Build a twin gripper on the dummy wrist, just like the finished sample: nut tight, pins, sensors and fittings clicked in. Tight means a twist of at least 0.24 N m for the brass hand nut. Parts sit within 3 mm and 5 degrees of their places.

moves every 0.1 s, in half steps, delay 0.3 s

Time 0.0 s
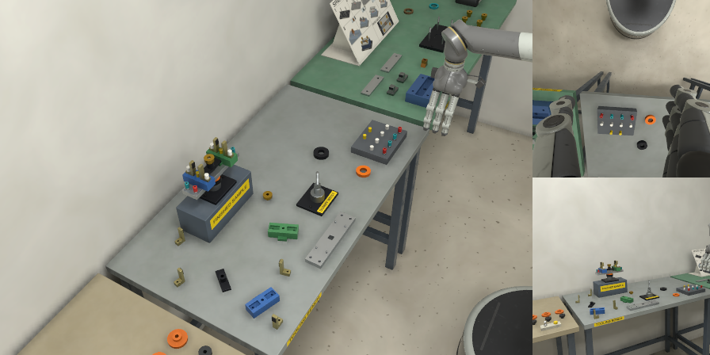C544 R626813646500600500448500414152t500408676i530590678m500590678r470590678e694730576

hold
Ri500503499r500503499
Ri500513494r500513494
Ri500520490r500520490
Ri500528483r500528483
Ri500522485r500522485
Ri500512491r500512491
Ri500506495r500506495
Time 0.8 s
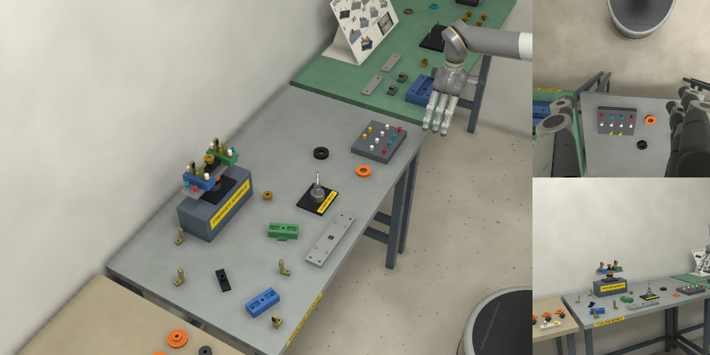C544 R626813646500600500448500414152t500408676i530610668m500590678r470610668e694730576

Ri500503497r500503497
hold
R500496500i500502498r500502498
R500484500i500504496r500504496e500484500
R500470500e500468500
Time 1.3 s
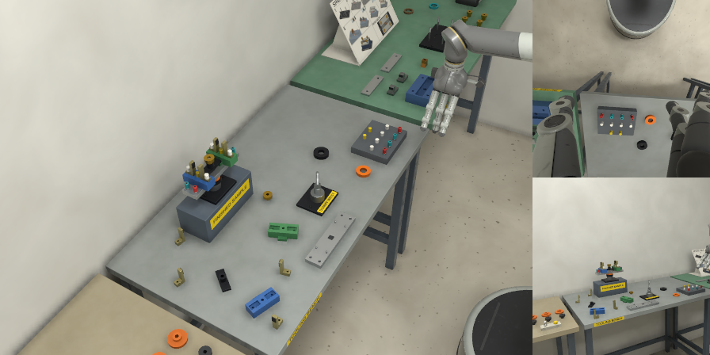C544 R626813646500600500448500414152t500407676i530623659m500590678r470623659e694730576

R500456500i500504496r500504496e500460500
R500448500i500504496r500504496e501460498
R500452500e501460498
R500460500i500503497r500503497e500460500
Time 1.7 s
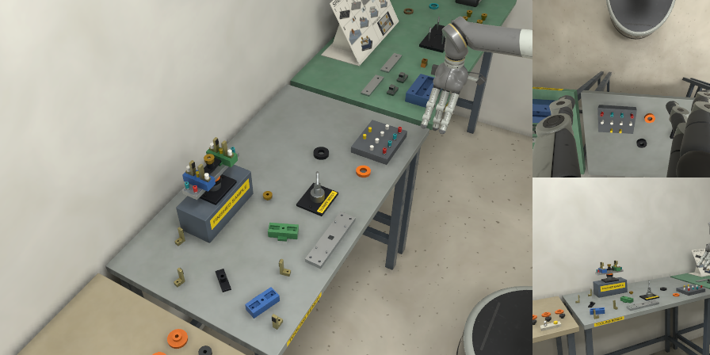C544 R626809646500600500448500414152t500407676i530622659m500590678r470622659e694727576

R500464500e500460500
R500460500e500460500
R500458500e500460500
R500460500e500460500
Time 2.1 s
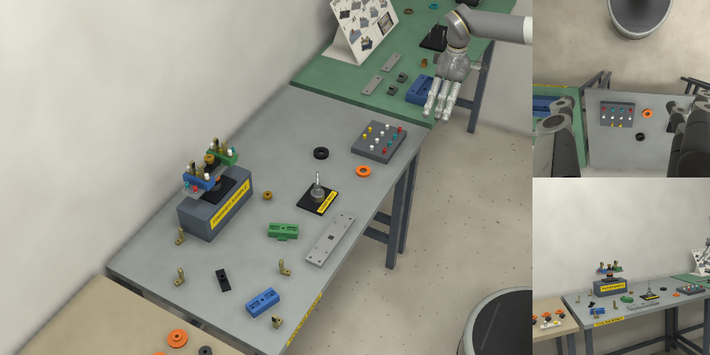C544 R626798646500600500448500414152t500407676i530622660m500590678r470622660e694715576

R500462500e500460500
R500466500i500503497r500503497e500460500
R500474500e499460502
R500488500
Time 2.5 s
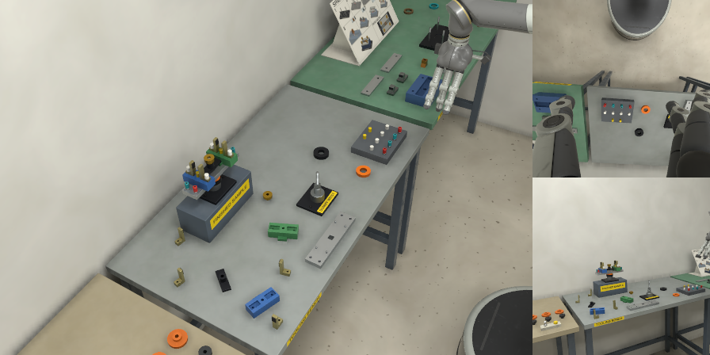C544 R626789646500600500448500414152t500407676i530621660m500590678r470621660e694706576

Ri500503497r500503497
hold
hold
Ri500503497r500503497
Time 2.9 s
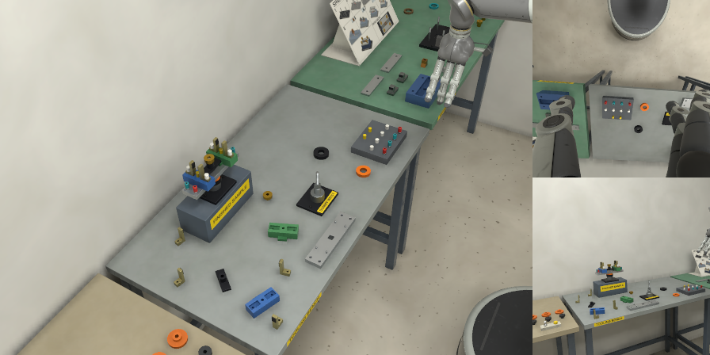C544 R626785646500600500448500414152t500407676i530620661m500590678r470620661e694701576

hold
Ri500503497r500503497 B500500504
Ri500503497r500503497 B500500511
Ri500503497r500503497 B500500519
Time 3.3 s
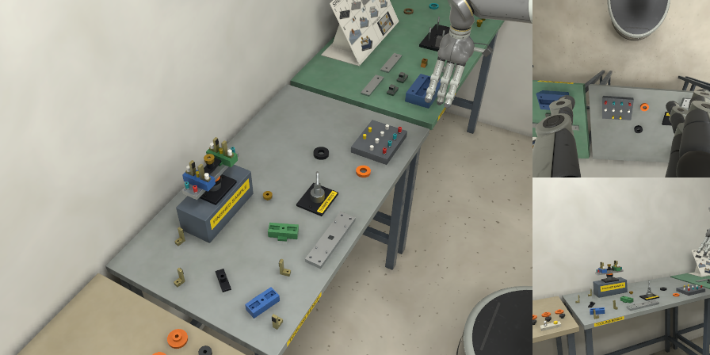C544 R626785646500600500448500414152t500407676i530618663m500590678r470618663e694701576

B500500528
Ri500505496r500505496 B500500536
Ri500506495r500506495 B500500543
R499500497i500505496r500505496 B500500550
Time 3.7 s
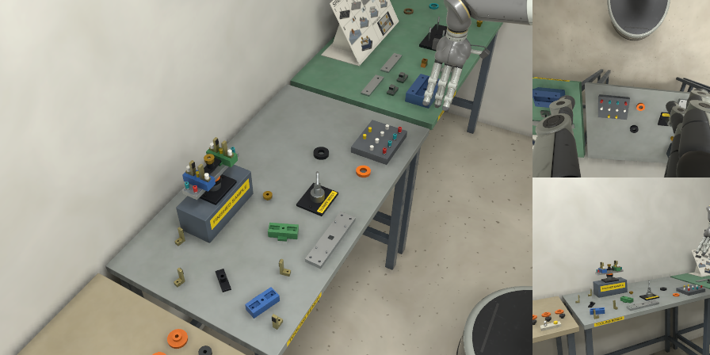C544 R621785641500600500453500412152t500407676i530616665m500590678r470616665e693701574

Ri500505496r500505496 B500500556
Ri500505496r500505496 B500500562
Ri500505496r500505496 B500500567
B500500571
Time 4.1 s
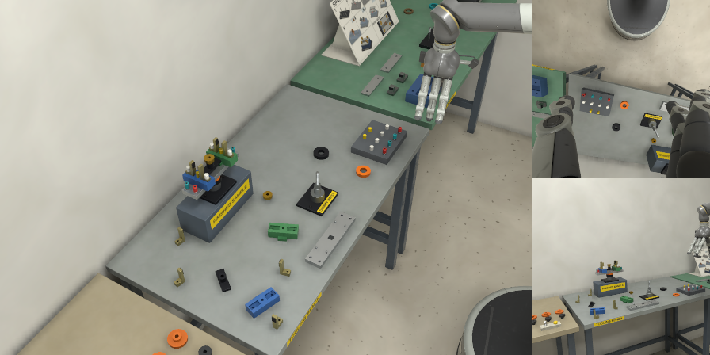C544 R608785623500600500467500406152t500407676i530620661m500590678r470620661e688701568

B500500575
Ri500502498r500502498 B500500578
R501498498 B500500580
B500500581
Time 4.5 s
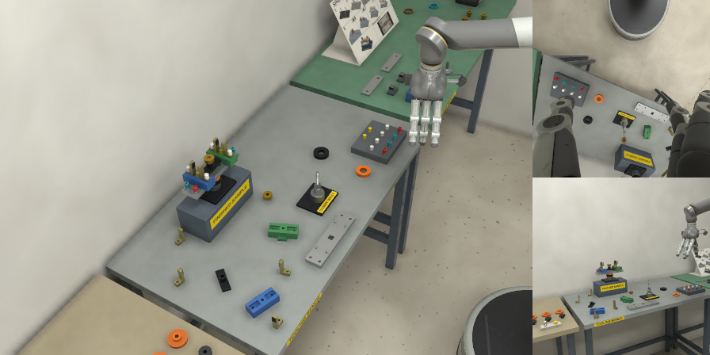C544 R593785595500600500488500401152t500407676i530623659m500590678r470623659e684701559

B500500581
R500500500 B500500581
B500500579
B500500577
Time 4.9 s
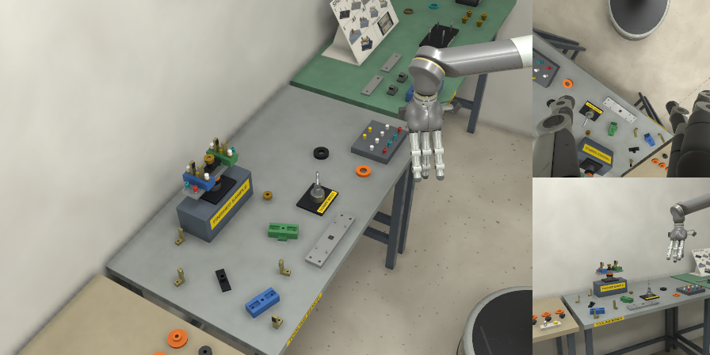C544 R585785560500600500513500401152t500407676i530623659m500590678r470623659e682701547

B500500574
B500500569
B500500565
R499500502 B500500560
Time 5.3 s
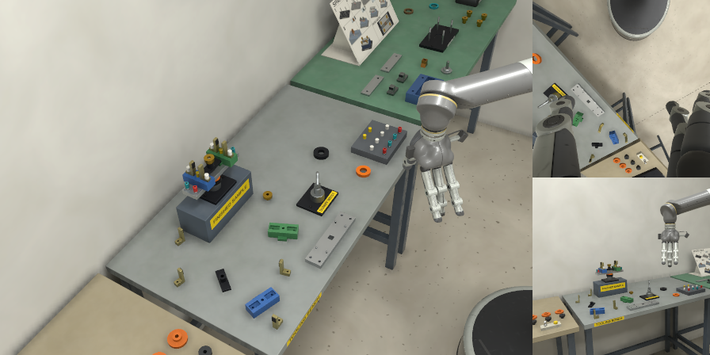C544 R585785525500600500536500407152t500407676i530623659m500590678r470623659e683701536

B500500553
B500500546
B500500540
R499500502 B500500532
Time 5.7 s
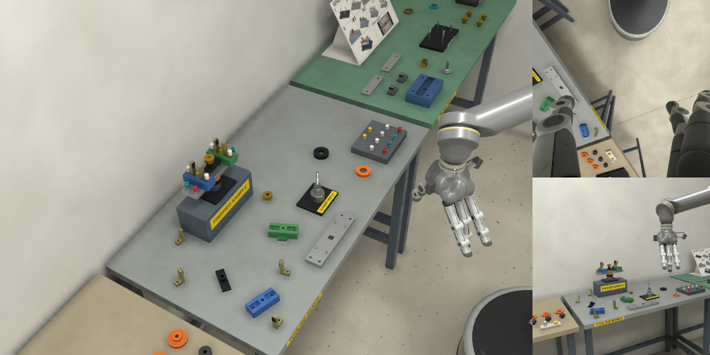C544 R591785499500600500553500415152t500407676i530623659m500590678r470623659e685701528

B500500524
B500500516
R498500504 B500500507
B501500499
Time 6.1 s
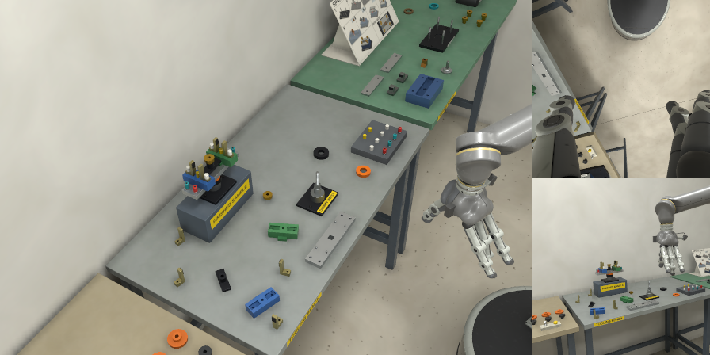C544 R597785486500600500561500421152t500407676i530623659m500590678r470623659e687701524

B504500492
B509500484
B513500476
B517500469
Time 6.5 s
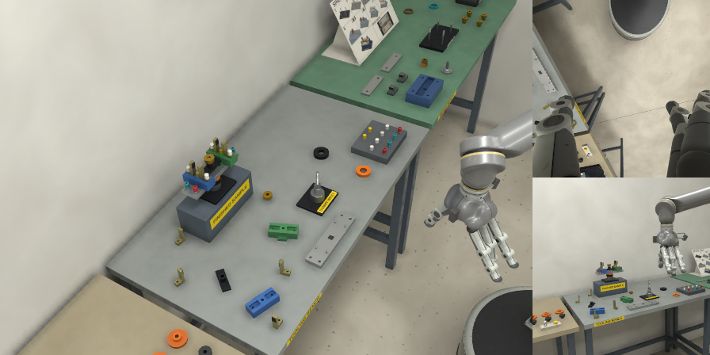C544 R596785485500600500561500421152t500407676i530623659m500590678r470623659e686701523

R499500502 B520499463
B523499457
B527499452
B531499446
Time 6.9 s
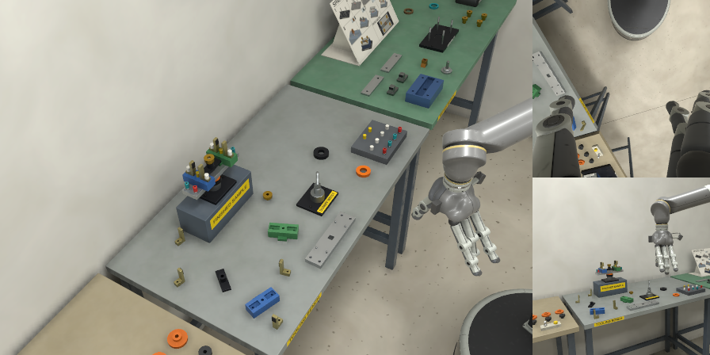C544 R586785493500600500554500416152t500407676i530623659m500590678r470623659e679701523

B534498439
R499500502 B536498434
B538497431
R499500502 B540497428
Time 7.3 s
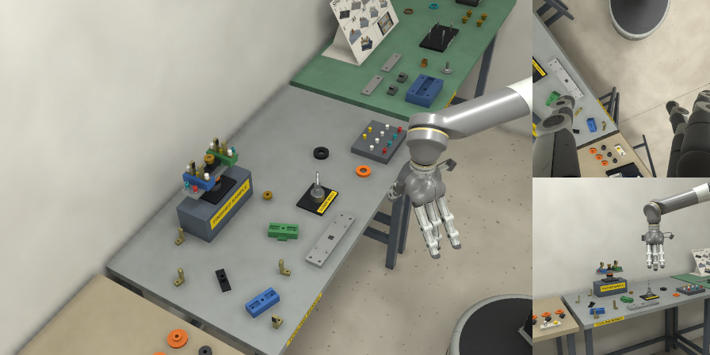C544 R568785510500600500539500408152t500407676i530623659m500590678r470623659e665701524

B542497426
B544497423
B544497420
B545496418
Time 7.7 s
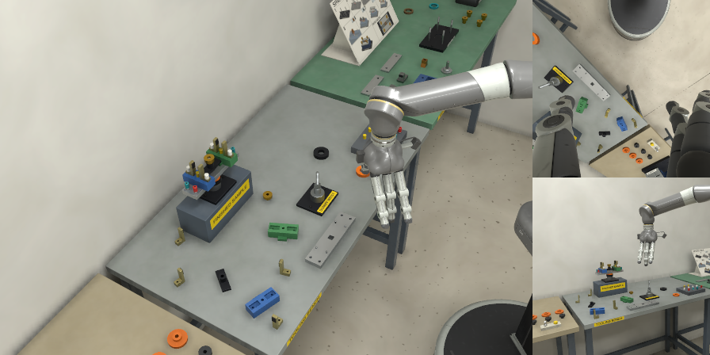C544 R549785538500600500518500402152t500407676i530623659m500590678r470623659e647701529

B546496418
B546496420
B545496420
B544496421
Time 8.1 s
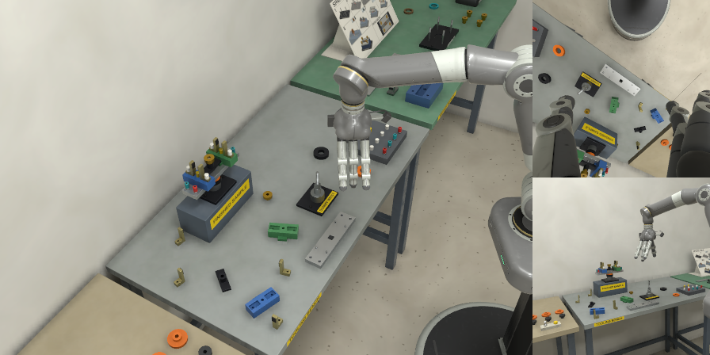C544 R536785573500600500493500400152t500407676i530623659m500590678r470623659e629701540

B543496424
B542497426
B540497431
B538497433
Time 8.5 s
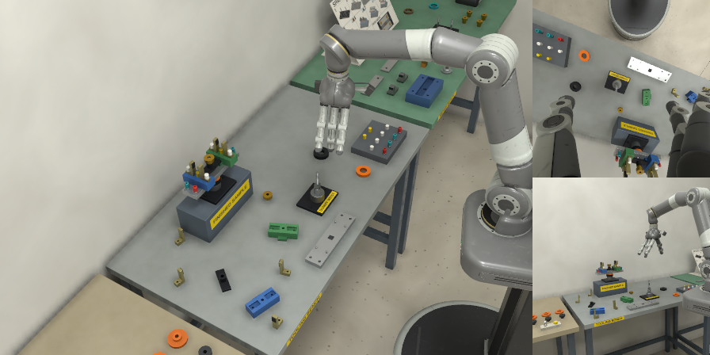C544 R532785609500600500468500405152t500407676i530623659m500590678r470623659e614701555

B535497436
B532497442
B530498448
B527498455
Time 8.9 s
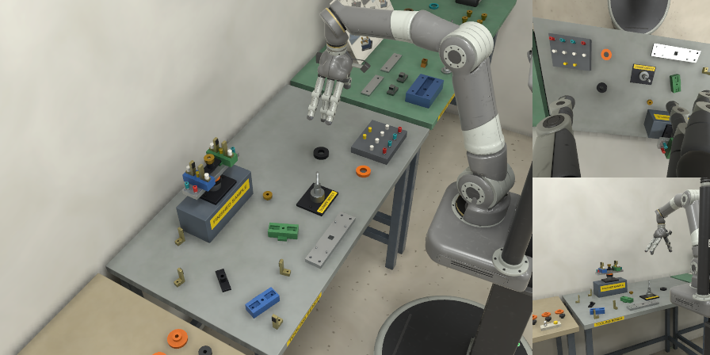C544 R536785640500600500449500414152t500407676i530623659m500590678r470623659e604701570

R499500497 B523498460
B519499466
B516499473
B512499478
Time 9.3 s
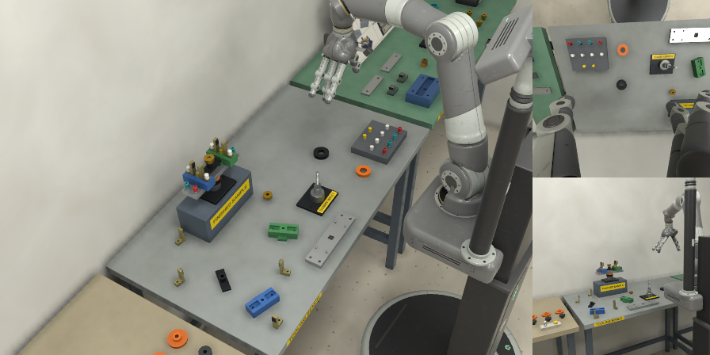C544 R542785659500600500437500422152t500407676i530623659m500590678r470623659e600701579

R498500499 B508499485
B503499492
R499498497
hold
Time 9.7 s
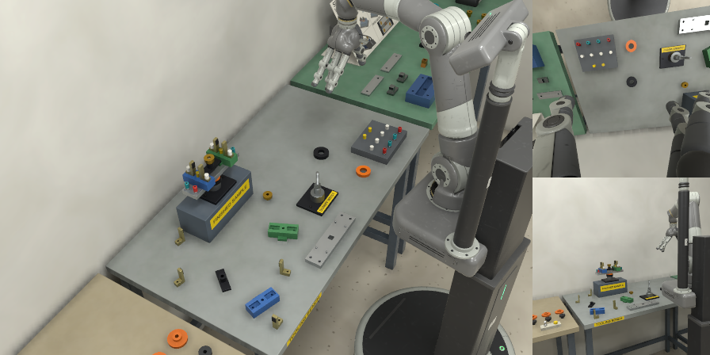C544 R546785670500600500432500427152t500407676i530623659m500590678r470623659e597701587

hold
hold
hold
hold
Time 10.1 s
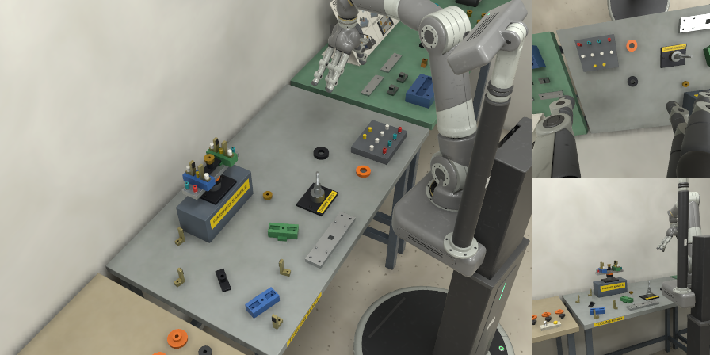C544 R546784670500600500431500427152t500407676i530623659m500590678r470623659e597701587

hold
B500500500
hold
R498502499
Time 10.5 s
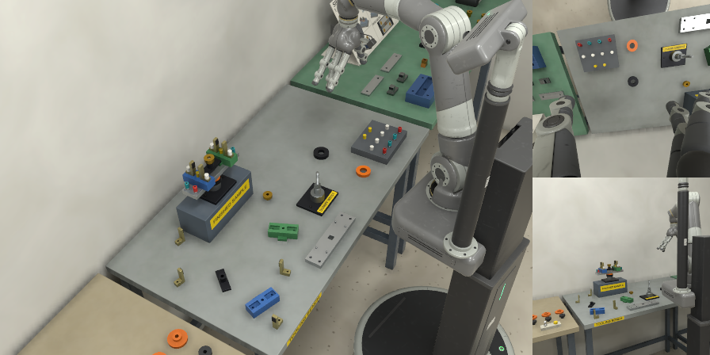C544 R546785671500600500431500428152t500407676i530623659m500590678r470623659e597701587

R492504499499502497500
R487506499499504497500
R484508497499504497500e500506515
R480510496500506496500e504506521
R477512497500508496500e500508524
R471512496500508496500e498510525
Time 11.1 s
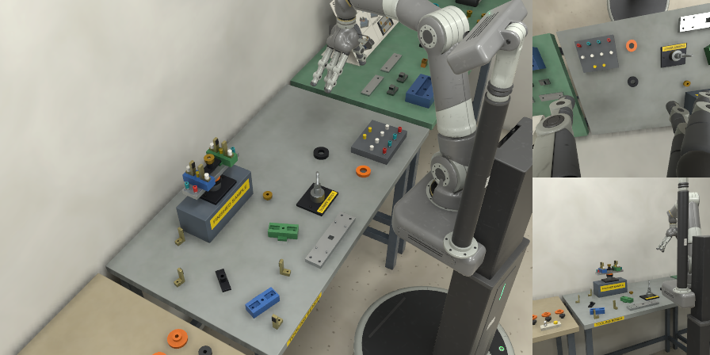C544 R544786670502600499430501429152t500407676i530623659m500590678r470623659e597702589

R469510495499508497500e499510528
R471508496499510497500e500510529
R471506496501512498500e504512530
R469504495500512500500e507512529
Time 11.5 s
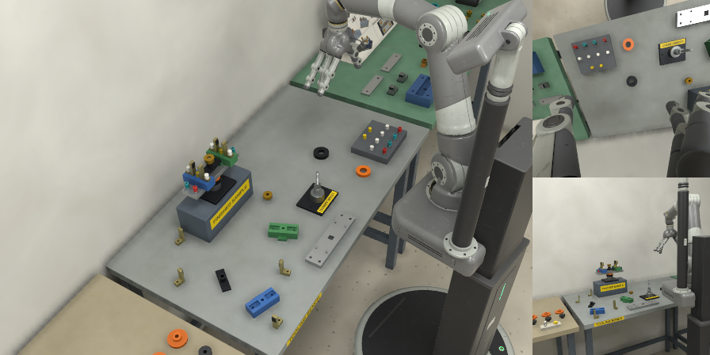C544 R539788669505600499426503433152t500407676i530623659m500590678r470623659e597704595

R471498496502512501500e509512530
R472496499501512503500e511512529
R474492499500510504500e512512527
R476490500500510504500e513510525
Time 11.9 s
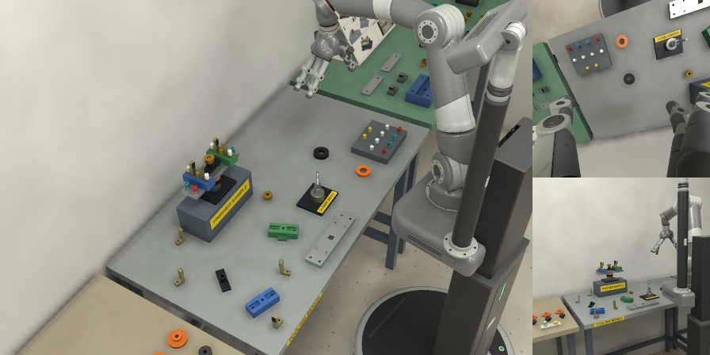C544 R532789669506600498420504440152t500407676i530623659m500590678r470623659e598707601

R480488500503512503500e514510522
R484486502502510505500e514510517
R487488501500508504500e511508514
R489490500500506504500e510506513
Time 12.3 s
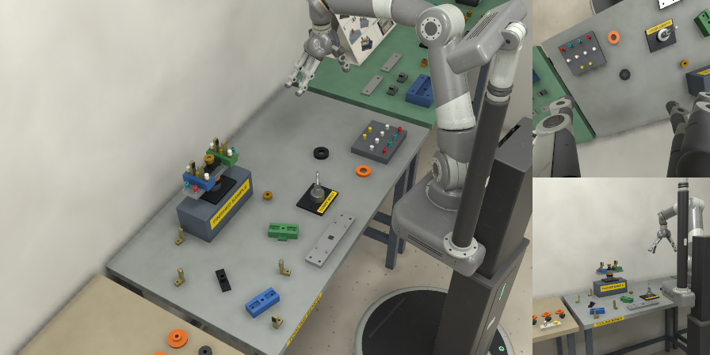C544 R527787668504600499415502447152t500407676i530623659m500590678r470623659e601709607

R493492501501504503500e508504508
R497496501e505502504
R498498499500502500500
R500500500
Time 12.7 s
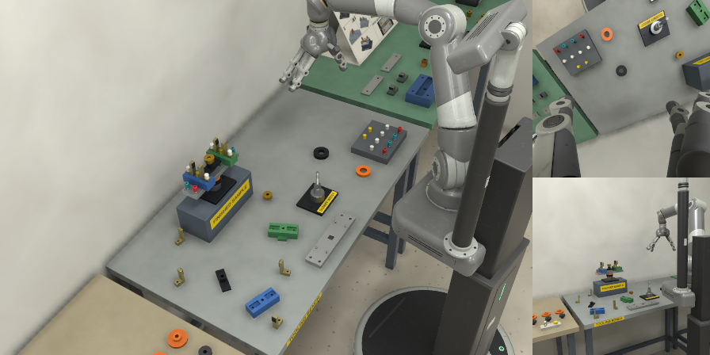C544 R524785669500600500412500453152t500407676i530623659m500590678r470623659e603711610

R500500500
hold
Rt500504500i500502498m500496500r500502498
R500502500t500512500m500488500
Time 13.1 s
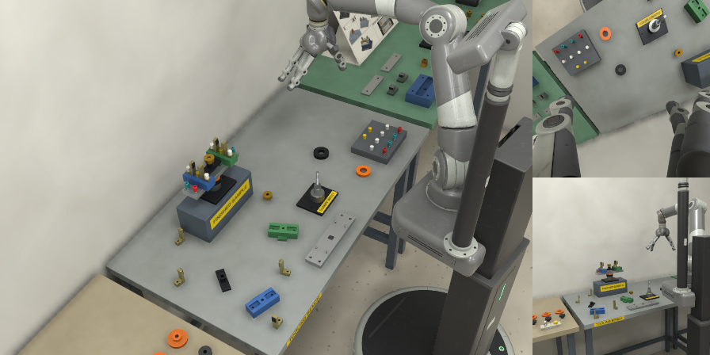C544 R523785669500600500411500454152t500407676i530623659m500590678r470623659e603711610

R500506500
R500514500t500510499m500490499
R500520500t500508499m500490499
R500526500t500507500m500489500
R500532500t500507500m500488500
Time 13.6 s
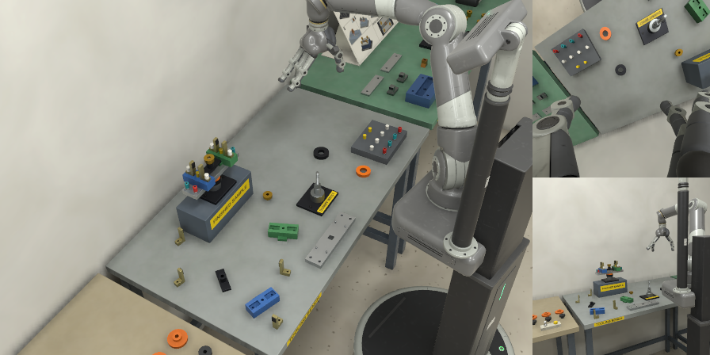C544 R523786669500600500411500454135t500419676i530622659m500577678r470622659e603711610

R500540500t500507500m500487500
R501548498t500507500m500488500
R500554500t500508500m500488500
R500558500t500508499m500488500
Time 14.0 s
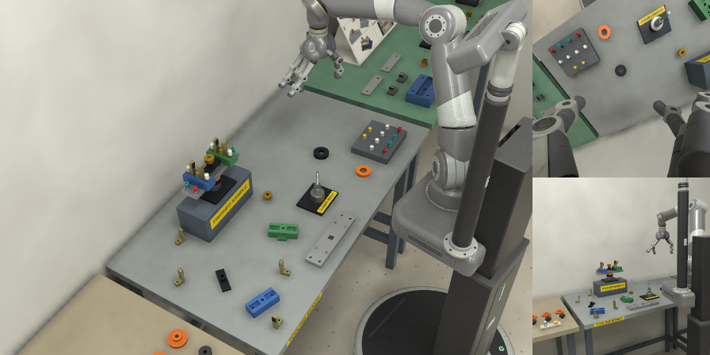C544 R523793669501600500411500454112t500428676i530622659m500563678r470622659e603712612

R500560500t500509499m500489500
R500560500t500509500m500495500e506514520
R500560500t500510500m500496500
R500560500t500510500
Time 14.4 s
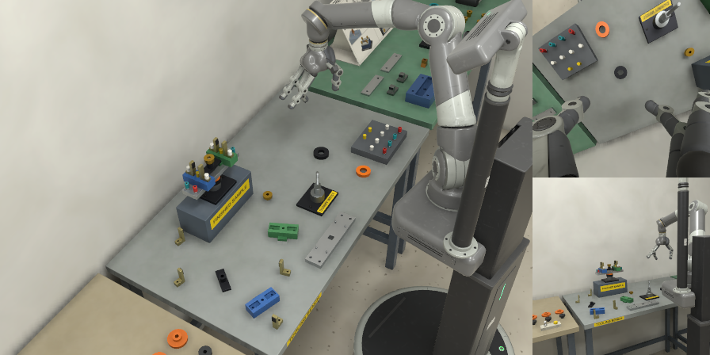C544 R523806669501600500411501454089t500437676i530622659m500549678r470622659e603714615

R500562500t500510500
R501562498501500503500t500499500
R500560500t500508500i500501499m500485498r500501499
R500560500t500503500i500502498m500499500r500502498
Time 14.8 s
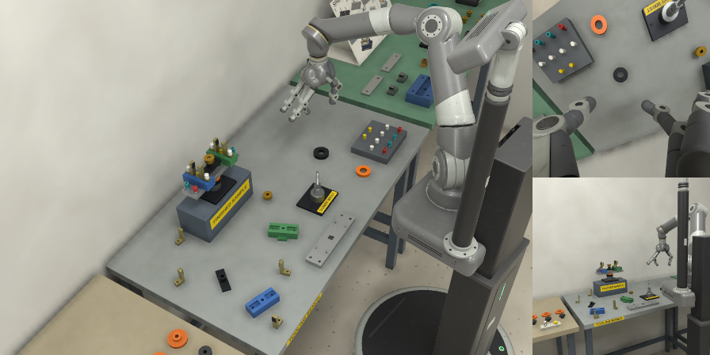C544 R523820669501600500411500454075t500447676i530622659m500545678r470622659e602718620

R500560500t500505500
R500558500t500503500i500504496m500507501r500504496
R500554500t500502500e496524524
R500550500
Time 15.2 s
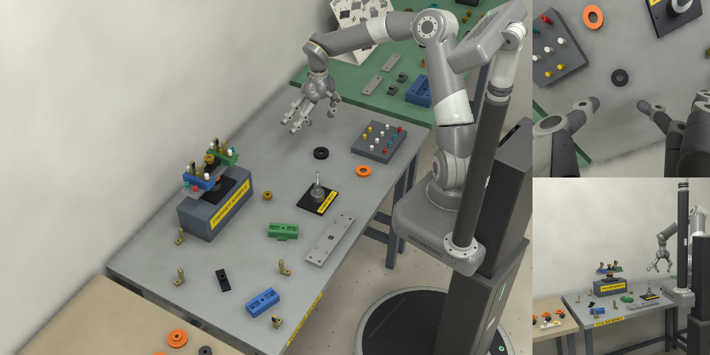C544 R523834669500600500411500454067t500451676i530621660m500541678r470621660e601722624

R500546500i500503497r500505496
R499540497
R500534500r500503497
R502528501
